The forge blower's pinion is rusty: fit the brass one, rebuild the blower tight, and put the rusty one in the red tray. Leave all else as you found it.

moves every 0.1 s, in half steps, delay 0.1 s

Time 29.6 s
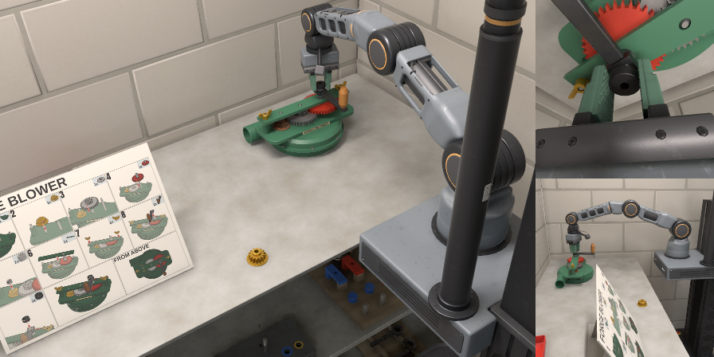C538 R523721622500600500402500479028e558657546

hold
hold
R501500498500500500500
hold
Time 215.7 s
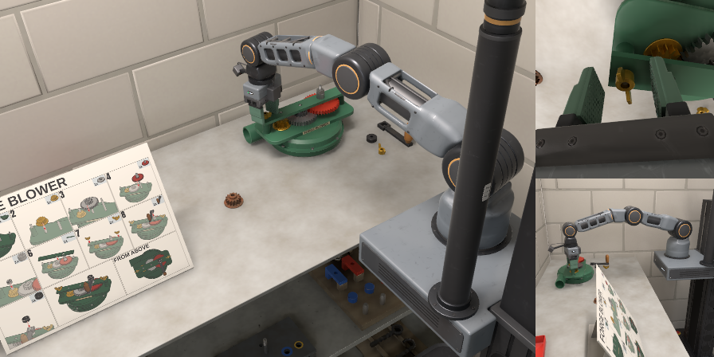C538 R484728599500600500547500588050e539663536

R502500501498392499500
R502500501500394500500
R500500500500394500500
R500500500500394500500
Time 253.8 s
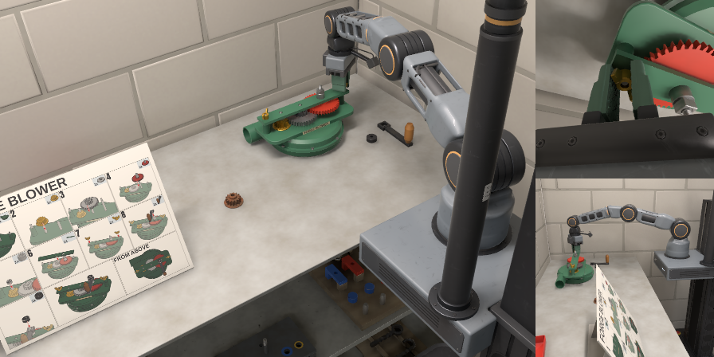C538 R538728630500600499440499420016e565664551

R497502501501564498500
hold
hold
R499500502500500500500
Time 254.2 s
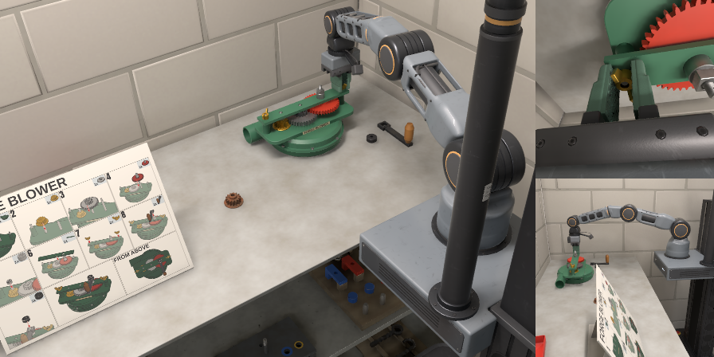C538 R538729630500600500414500449025e564664551

hold
hold
hold
hold
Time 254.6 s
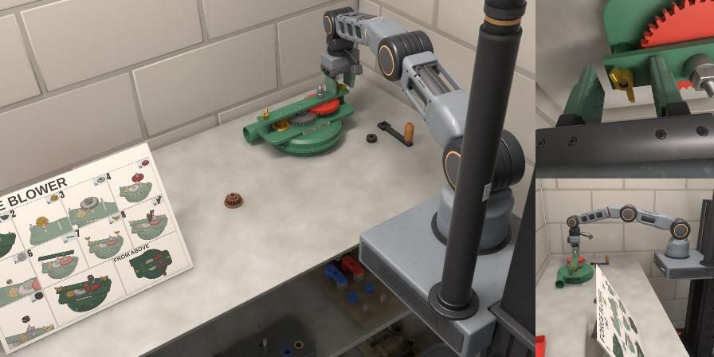C538 R538728630500600500414500449050e564664551

hold
R500500500500454500500
R500498500500406500500
R501498498500388500500
R501500498500388500500
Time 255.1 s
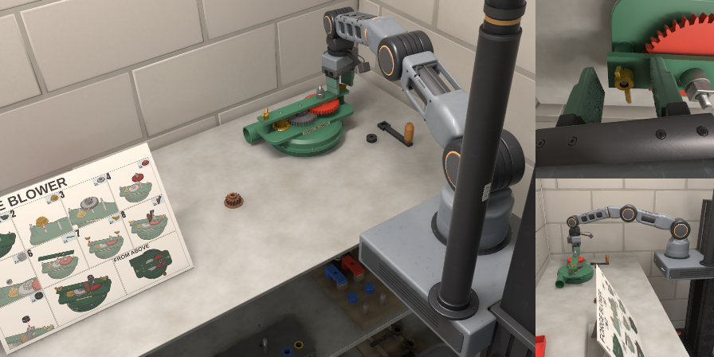C538 R538728630500600500444500417050e564663551

R500500500500388500500
R499500502500388500500
R500500500500388500500
R500500500500388500500
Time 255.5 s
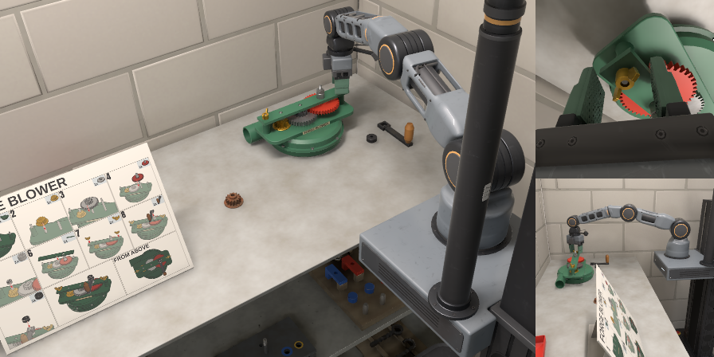C538 R538728630500600500523500403050e564663551

R500498500498386499500
R500500500498386499500
R500502500500388500500
R501500498500388500500
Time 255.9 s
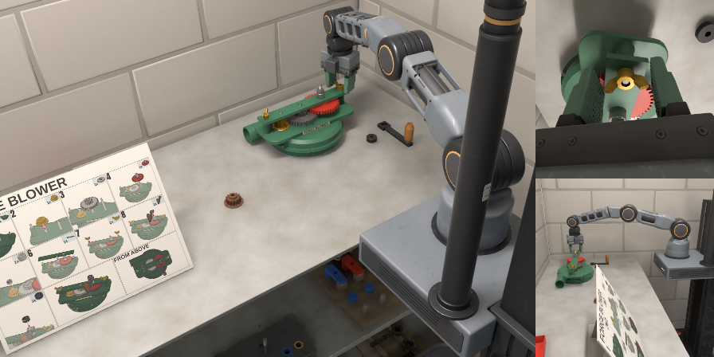C538 R538728630500600500588500452050e564663551

R500498500500388500500
R500500500498386499500
R500500500498388499500
R500500500500388500500
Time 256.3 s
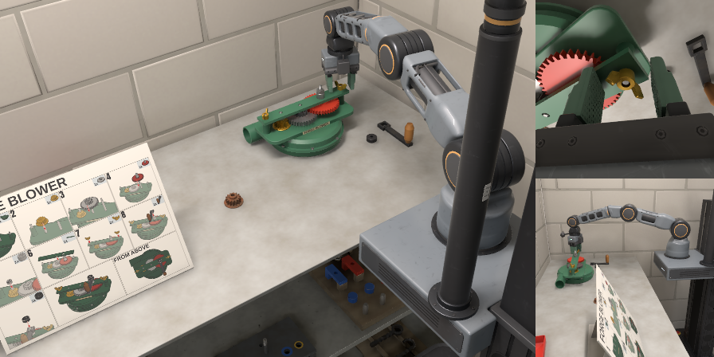C538 R538728630500600500594500533050e564664551

R500500500500388500500
R500500500500386500500
R500500500500386500500
R500500500500388500500
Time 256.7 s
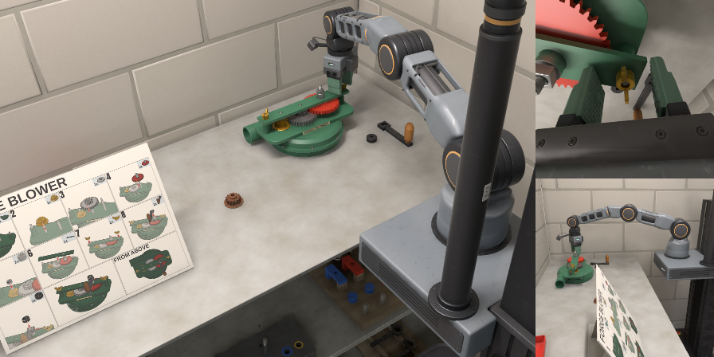C538 R538728630500600500538500592050e564663551

R500500500500388500500
R500500500498388499500
R500500500498388499500
R500500500500388500500
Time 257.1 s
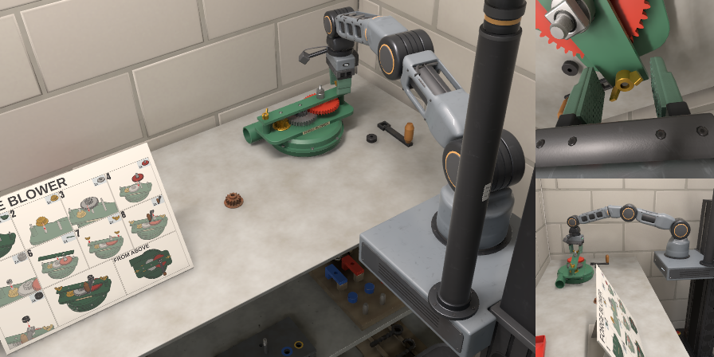C538 R538728630500600500458500591050e564664551

R500500500500386500500
R500500500500386500500
R500500500500388500500
R500500500500396500500
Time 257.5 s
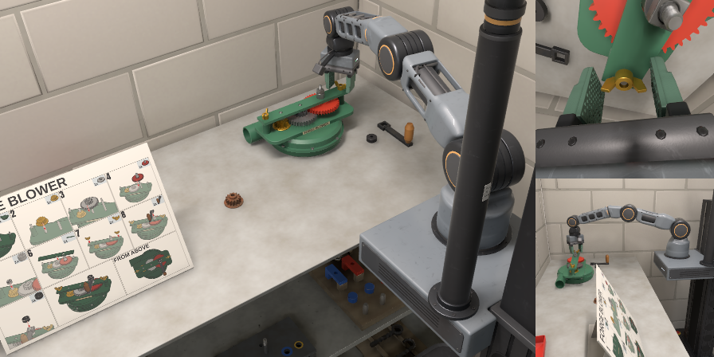C538 R538728630500600500404500530050e564663551

R500498500500432500500
R500500500
hold
R500500500500500500460
